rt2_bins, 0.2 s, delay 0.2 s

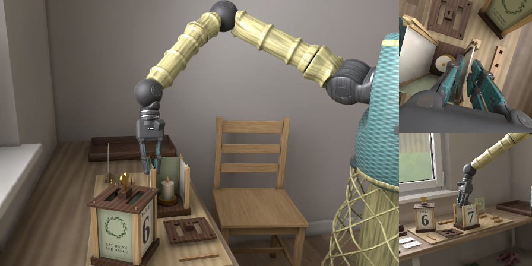R 695 -561 898, 20 28 -94, 83 -56 1, 18. Base. Camera 1324 176 1275, -73 -63 -26, -66 75 3

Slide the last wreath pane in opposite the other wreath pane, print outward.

0 127 128 145 128 128 128 214 128 128 128
